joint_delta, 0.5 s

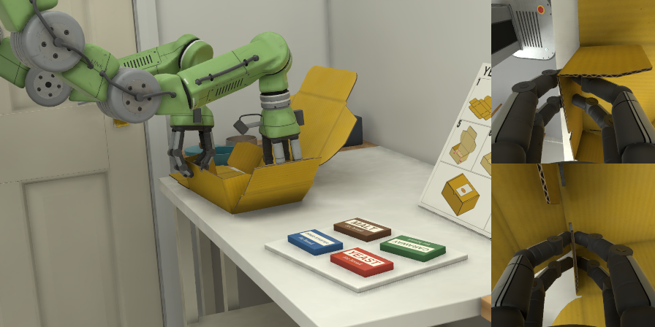R joints -12 22 17 64 136 123 60, 587 -89 52, 7 0 -100, 2 100 0, 0, tips 19 -7 147, 18 7 146, -18 8 147, -18 -6 145. L joints -9 -16 56 62 140 138 -39, 439 87 52, -13 -18 -97, 99 0 -13, 0, tips 19 3 144, 18 -9 146, -18 -7 147, -18 5 144. Torso joints 796. Base. Camera 10 -1593 467, 30 92 -23, 94 -33 -7

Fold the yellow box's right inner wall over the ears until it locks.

R480389470635574330723500t500509496i500489495m500486494r500507498 L497509488490501491504501t500480488i500535477m500536476r500469480 T499 B500500500
